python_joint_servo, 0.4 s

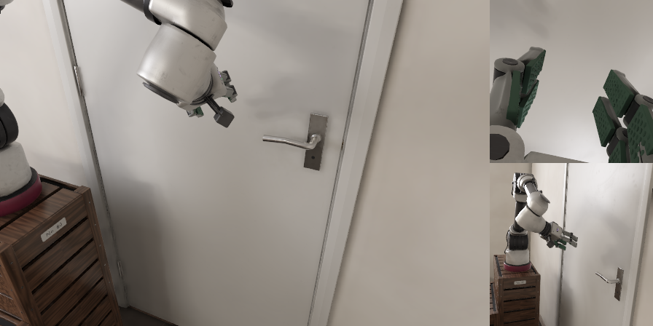R joints 91 25 85 57 93 37, 423 -589 1152, 84 22 -49, -45 79 -41, 60. Camera -184 -904 1417, 79 31 -52, 38 -92 3
arm.servo_j([1.583, 0.432, 1.480, 0.995, 1.625, 0.642])
arm.gripper.move(0.060)

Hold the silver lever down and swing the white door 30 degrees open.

arm.servo_j([1.490, 0.491, 1.340, 0.866, 1.548, 0.494])
arm.gripper.move(0.054)
